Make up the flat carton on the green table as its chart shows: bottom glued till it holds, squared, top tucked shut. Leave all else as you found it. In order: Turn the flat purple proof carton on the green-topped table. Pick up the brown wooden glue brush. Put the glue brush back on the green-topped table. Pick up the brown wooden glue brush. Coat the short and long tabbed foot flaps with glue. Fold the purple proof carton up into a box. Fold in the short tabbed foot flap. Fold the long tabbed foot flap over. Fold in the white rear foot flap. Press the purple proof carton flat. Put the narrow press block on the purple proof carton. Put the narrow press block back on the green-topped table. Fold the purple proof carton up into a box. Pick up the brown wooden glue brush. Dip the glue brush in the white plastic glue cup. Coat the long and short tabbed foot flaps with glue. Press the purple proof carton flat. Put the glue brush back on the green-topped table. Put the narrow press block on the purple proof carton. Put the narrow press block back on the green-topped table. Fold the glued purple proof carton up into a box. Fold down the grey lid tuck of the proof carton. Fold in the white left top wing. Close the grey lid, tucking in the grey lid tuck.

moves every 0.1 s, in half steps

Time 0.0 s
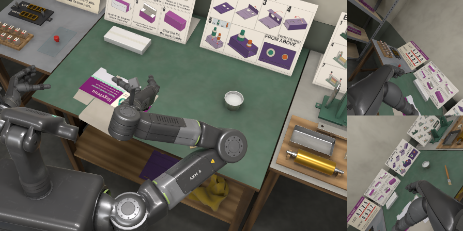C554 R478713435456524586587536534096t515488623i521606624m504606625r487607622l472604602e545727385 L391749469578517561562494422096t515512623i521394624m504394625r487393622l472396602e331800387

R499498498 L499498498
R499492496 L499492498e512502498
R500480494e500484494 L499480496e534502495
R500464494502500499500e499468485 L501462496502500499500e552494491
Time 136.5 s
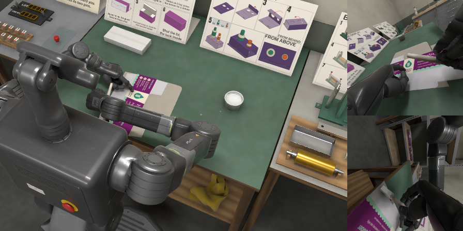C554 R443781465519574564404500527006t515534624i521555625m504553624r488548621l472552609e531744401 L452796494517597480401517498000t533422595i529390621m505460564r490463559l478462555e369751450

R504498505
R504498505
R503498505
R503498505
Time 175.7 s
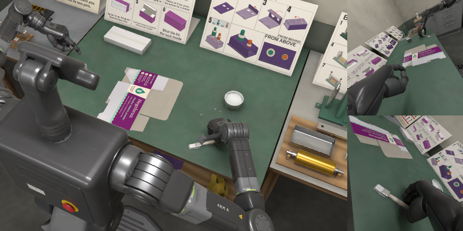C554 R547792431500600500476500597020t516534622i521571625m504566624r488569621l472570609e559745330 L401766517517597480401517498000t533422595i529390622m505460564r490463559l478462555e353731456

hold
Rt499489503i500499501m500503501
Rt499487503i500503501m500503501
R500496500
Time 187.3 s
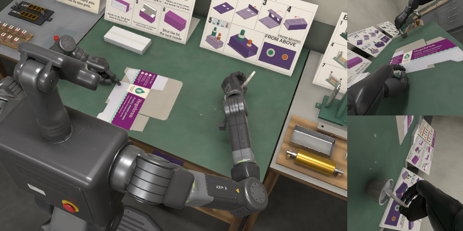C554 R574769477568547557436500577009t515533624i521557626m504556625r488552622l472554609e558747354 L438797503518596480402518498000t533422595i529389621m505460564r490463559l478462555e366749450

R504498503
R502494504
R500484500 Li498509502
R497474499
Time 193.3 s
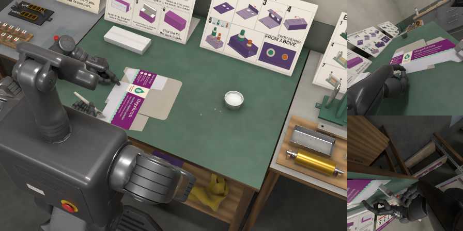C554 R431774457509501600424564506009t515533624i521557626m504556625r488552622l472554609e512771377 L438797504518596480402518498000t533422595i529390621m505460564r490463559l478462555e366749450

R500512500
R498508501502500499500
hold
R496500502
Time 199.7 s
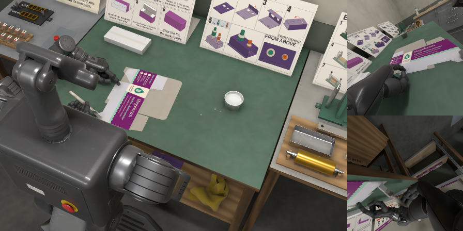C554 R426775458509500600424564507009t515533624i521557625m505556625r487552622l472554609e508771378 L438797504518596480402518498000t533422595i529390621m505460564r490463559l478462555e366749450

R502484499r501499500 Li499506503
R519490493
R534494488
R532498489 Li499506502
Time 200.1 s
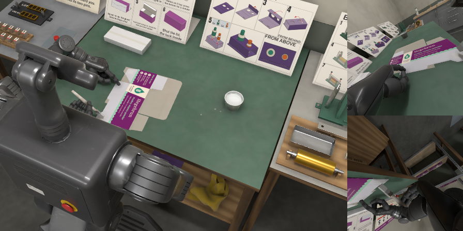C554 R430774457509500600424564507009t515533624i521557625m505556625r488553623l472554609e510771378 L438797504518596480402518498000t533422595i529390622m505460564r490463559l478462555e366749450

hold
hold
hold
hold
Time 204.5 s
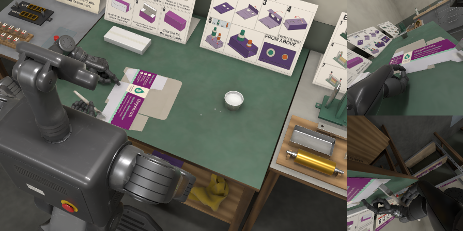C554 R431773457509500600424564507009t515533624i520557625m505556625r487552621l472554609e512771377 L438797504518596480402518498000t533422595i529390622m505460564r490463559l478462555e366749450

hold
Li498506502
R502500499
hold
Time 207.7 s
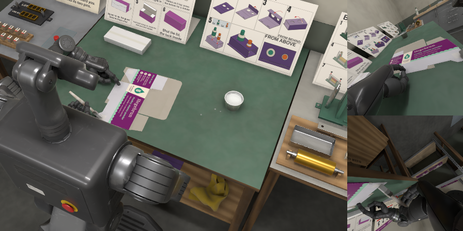C554 R426776458509500600424564507009t515533624i520557625m505557625r487553622l472554609e507771378 L438797504518596480402518498000t533422595i529390621m505460564r490463559l478462555e366749450

R502494499
R502488499
R500484500
R500484500
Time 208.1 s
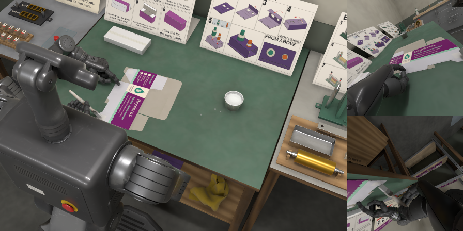C554 R426774458509500600424564507009t515534624i520557625m505557625r487552622l472554609e507771378 L438797504518596480402518498000t533422595i529390621m505460564r490463559l478462555e366749450

Li499506502
hold
hold
R513498500
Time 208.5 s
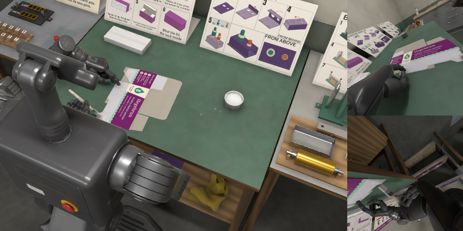C554 R426774458509500600424564507009t515534624i520557625m505557625r487552622l472554609e507771379 L438797504518596480402518498000t533422595i529390621m505460564r490463559l478462555e366749450

R524498500
R533498500
R532498498
R521502499
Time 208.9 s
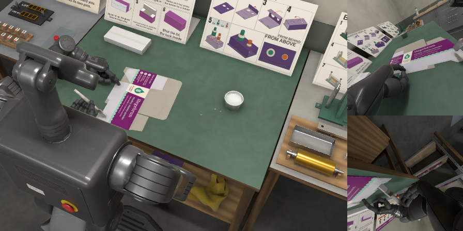C554 R432774458509500600424564507009t515534624i520557625m505557625r487552622l472554609e512770378 L438797504518596480402518498000t533422595i529390621m505460564r490463559l478462555e366749450

R511508499
R502512499
R500512500
R497508499
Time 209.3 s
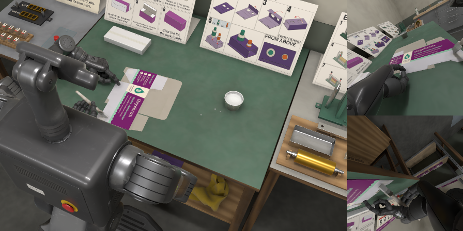C554 R432776458509500600424564507009t515534624i520557625m505557625r487552622l472554609e513771377 L438797504518596480402518498000t533422595i529390621m505460564r490463559l478462555e366749450

R498502501
R496500502
R495498503t503514495m499498499
R495498503
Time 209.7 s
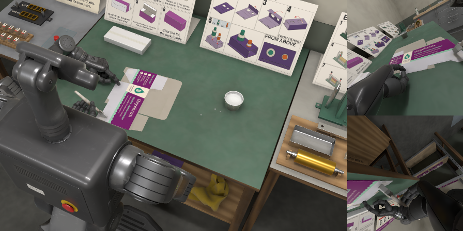C554 R431776459509500600424564507009t515534624i520557625m504557625r487553622l472554609e512771377 L438797504518596480402518498000t533422595i529390621m505460564r490463559l478462555e366749450

R494498501
R494500501
R494500501
R495500503
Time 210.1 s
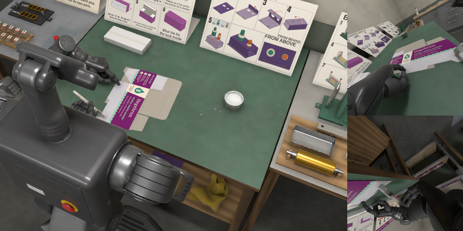C554 R430776459509500600424565507009t515534624i520557625m503557625r487553622l472554609e510771377 L438797504518596480402518498000t533422595i529390621m505460564r490463559l478462555e366749450

R495498503
R495498503
R495498503 Li498505502
R495500503
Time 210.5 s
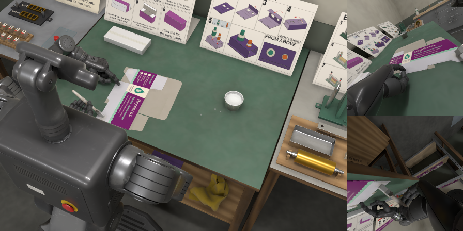C554 R428776460509500600424565507009t515534624i520557625m503557625r487553622l472554609e509771378 L438797504518596480402518498000t533422595i529390621m505460564r490463559l478462555e366749450

R494498501
R496498500
R496498500
R495500503 Li499506502
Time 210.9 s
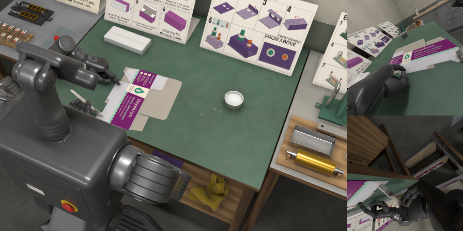C554 R427776460509500600424565507008t515534624i520557625m503557625r487553622l472554609e508771378 L438797504518596480402518498000t533422595i529390621m505460564r490463559l478462555e366749450

R495500503
hold
hold
hold
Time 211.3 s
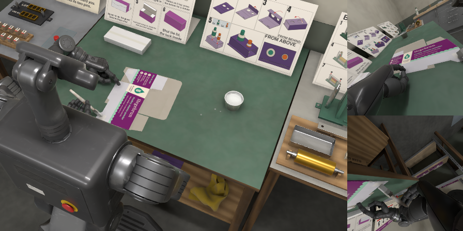C554 R426776460509500600424565507009t515534624i520557625m503557625r487553622l472554609e507771379 L438797504518596480402518498000t533422595i529390621m505460564r490463559l478462555e366749450

hold
R500494500
R500488500
R500484500
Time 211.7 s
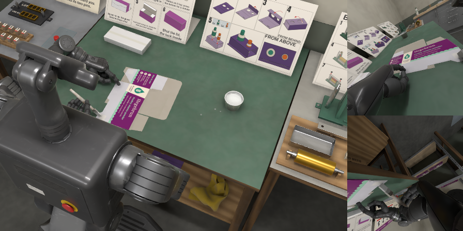C554 R426775460509500600424565507008t516534624i520557625m503557625r487552622l472554609e507771379 L438797504518596480402518498000t533422595i529390621m505460564r490463559l478462555e366749450

R500484500t501513496i500490496
hold
hold
R502498499
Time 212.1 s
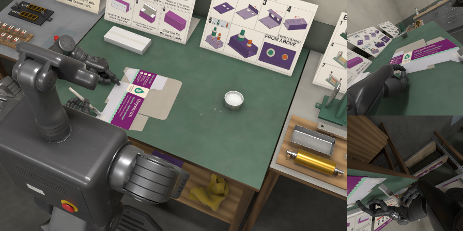C554 R426774461509500600424564507009t515534624i521557625m503557625r487552622l472554609e507770380 L438797504518596480402518498000t533422595i529390621m505460564r490463559l478462555e366749450

hold
hold
R512498488
R520498477
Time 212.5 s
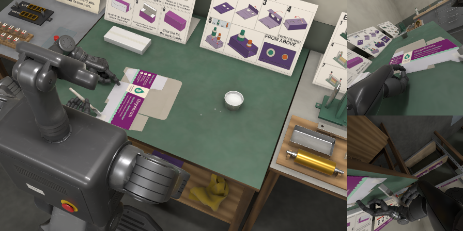C554 R427774459509500600424564507009t515534624i521557625m503557625r487552622l472554609e507770379 L438797504518596480402518498000t533422595i529390621m505460564r490463559l478462555e366749450

R527500469
R527500472
R517502481
R509508491
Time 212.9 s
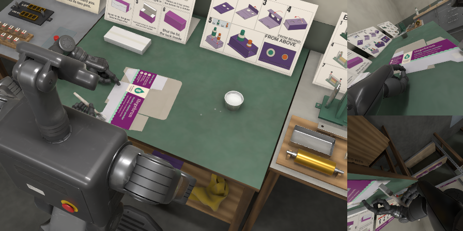C554 R431774455509500600424564507009t515534624i521557625m503557625r487552622l472554609e512771375 L438797504518596480402518498000t533422595i529390621m505460564r490463559l478462555e366749450

R502510499
R500512500
R498506501
R496502502
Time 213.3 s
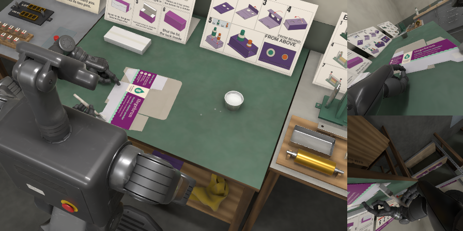C554 R430776455509500600424564507009t515533624i521557625m503557625r487552622l472554609e512772374 L438797504518596480402518498000t533422595i529390621m505460564r490463559l478462555e366749450

R496500502
R495500503
R494498501
R494498501
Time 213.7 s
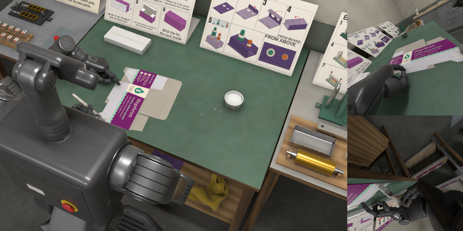C554 R429776455509500600424564507009t515533624i521557625m503557625r487552622l472554609e511772375 L438797504518596480402518498000t533422595i529390621m505460564r490463559l478462555e366749450

R494498501
R495498503
R495498503
R496500502
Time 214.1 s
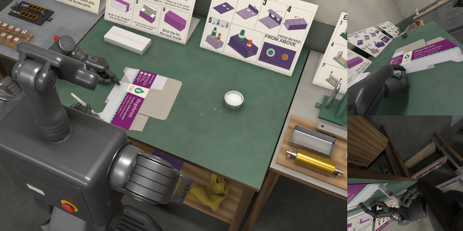C554 R428776456509500600424564507009t515533624i521557625m503557625r487552622l472554609e509772375 L438797504518596480402518498000t533422595i529390621m505460564r490463559l478462555e366749450

R496500502
R495500503
R495498503
R495498503
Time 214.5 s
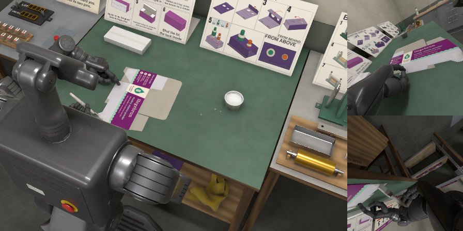C554 R427776456509500600424564507009t515533624i521557625m503557625r487552622l472554609e508772376 L438797504518596480402518498000t533422595i529390621m505460564r490463559l478462555e366749450

R494498501
R494498501
R494500501
R496500502
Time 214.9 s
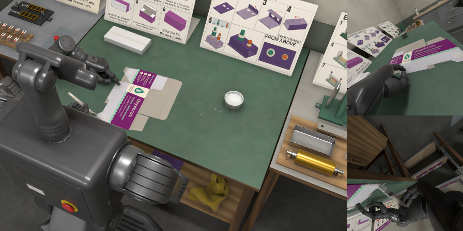C554 R425776457509500600424564507009t515533624i521557625m503557625r487552622l472554609e507772376 L438797504518596480402518498000t533422595i529390621m505460564r490463559l478462555e366749450

hold
R500498500
hold
hold
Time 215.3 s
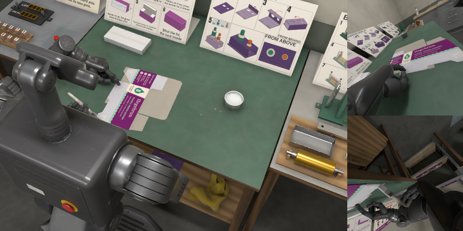C554 R425776457509500600424564507009t515533624i521557625m503557625r487552622l472554609e506772377 L438797504518596480402518498000t533422595i529390621m505460564r490463559l478462555e366749450

R500494500
R500488500 Li498505501
R500484500
R500484500
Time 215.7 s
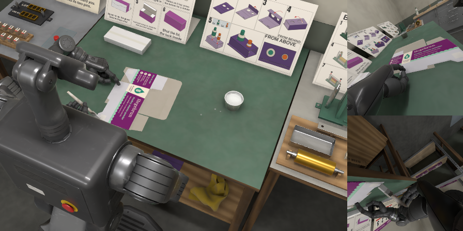C554 R425775457509500600424564507009t515533624i521557625m503557625r487552622l472554609e506772377 L438797504518596480402518498000t533422595i529390621m505460564r490463559l478462555e366749450

Li499506502
Li499507502
hold
Li498508503
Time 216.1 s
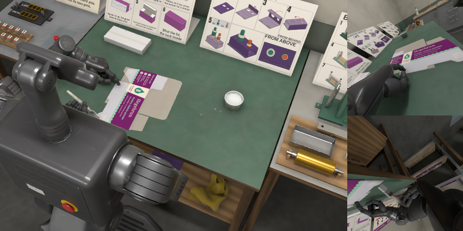C554 R425774457509500600424564507009t515533624i521557625m503557625r487552622l472554609e506771378 L438797504518596480402518498000t533422595i529390621m505460564r490463559l478462555e366749450

Li498506503
R509498500
R521498499
R532498498
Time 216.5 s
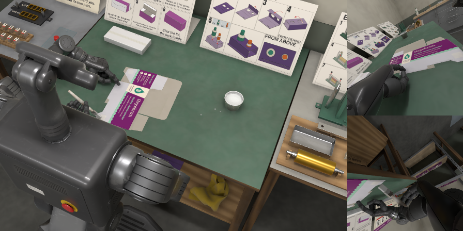C554 R427774457509500600424564507009t515533624i521557625m503557625r487552622l472554609e507771378 L438797504518596480402518498000t533422595i528390621m505460564r490463559l478462555e366749450

R536498496
R530500497
R517504499 Li499506502
R506508499
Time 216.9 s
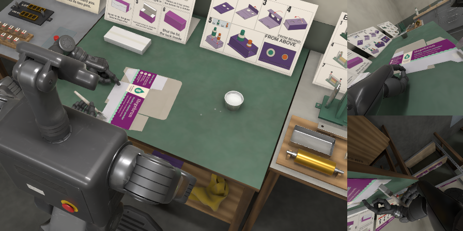C554 R431774457509500600424564507009t515533624i521557625m503557625r487552622l472554609e512771376 L438796504518596480402518498000t533422595i529390622m505460564r490463559l478462555e366749450

R502510499
R502510499
R502508499
R500506500
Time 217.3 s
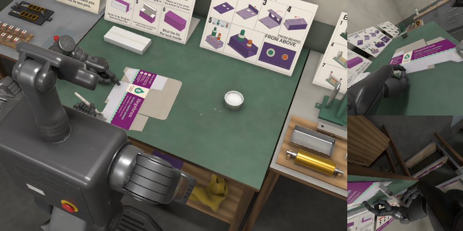C554 R431776457509500600424564507009t515533624i521557625m503557625r487552622l472554609e512771375 L438797504518596480402518498000t533422595i529390622m505460564r490463559l478462555e366749450

R496504502
R493502503
R491500504
R490498502
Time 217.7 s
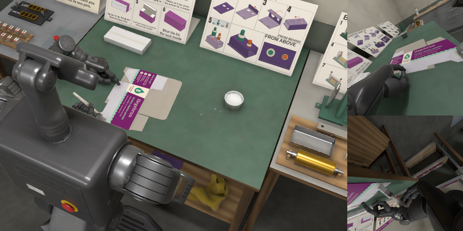C554 R430777457509500600424564507009t515533624i521557625m503557625r487553622l472554609e511771376 L438797504518596480402518498000t533422595i529390622m505460564r490463559l478462555e366749450

R492498502 Li499506501
R492498502
R493498503
R493498503 Li499507502
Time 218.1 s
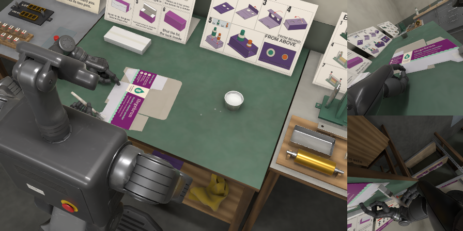C554 R428777458509500600424565507009t515533624i521557625m503557625r487553622l472554609e509771376 L438797504518596480402518498000t533422595i529390621m505460564r490463559l478462555e366749450

R493500503 Li499506502
R492500502
R490500502
Li499506503
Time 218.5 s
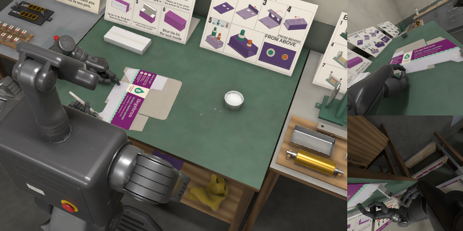C554 R426777458509500600424564507009t515533624i521557625m503557625r487553622l472554609e507772377 L438797504518596480402518498000t533422595i529390621m505460564r490463559l478462555e366749450

R496498502
Li498507503
hold
Li498506502
